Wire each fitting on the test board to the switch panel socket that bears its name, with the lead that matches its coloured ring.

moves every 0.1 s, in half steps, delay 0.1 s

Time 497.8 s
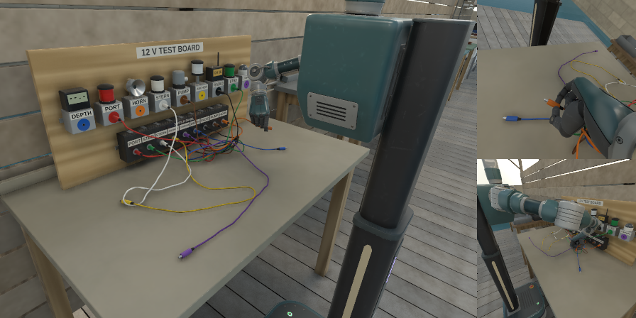C528 R528612533520598509500510400000t518537606i518557608m506545563r490543556l478542551e586534534

R437476443510450497500e422488497
R437476443510448499500
R437478443508448501500
R438478445510448502500
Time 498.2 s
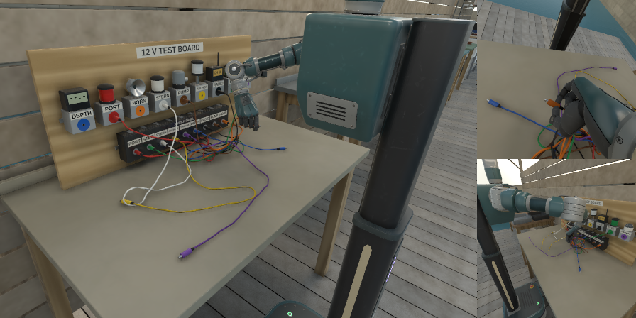C528 R514608522515596523536516408000t518537606i518557608m506545563r490543556l478542551e569532533

R438478445510448502500
R438478445510448502500
R438478445509448505500
R438478445509450505500
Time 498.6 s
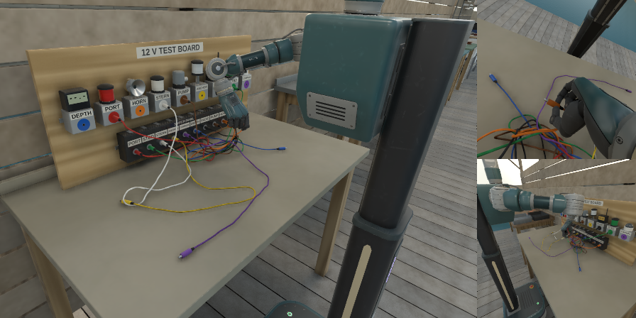C528 R500603512503594533568523430000t518537606i518557608m506545563r490543556l478542551e553530529

R441476445508450506500
R439476446508448506500
R439478446506448508500
R438478448506448508500
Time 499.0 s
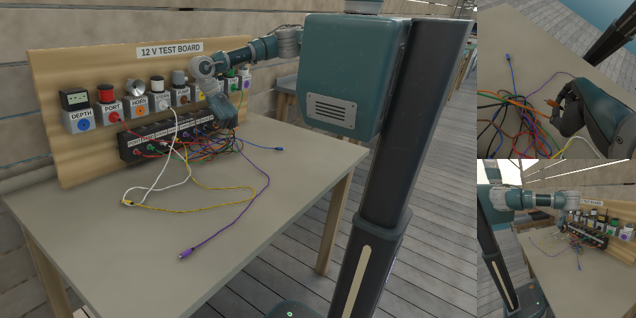C528 R486598501485592536587529461000t518537606i518557608m506545563r490543556l478542551e539527523

R438478448505448509500
R439478449505448509500
R439476449503448510500
R439476449503448510500
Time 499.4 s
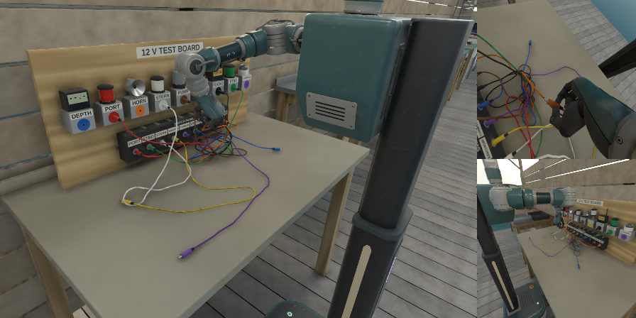C528 R472594490467589531593535498000t518537606i518557608m506545563r490543556l478542551e528523516

R439476449502448512500
R436478452501448510500
R431480459499448511500
R426482468499450511500
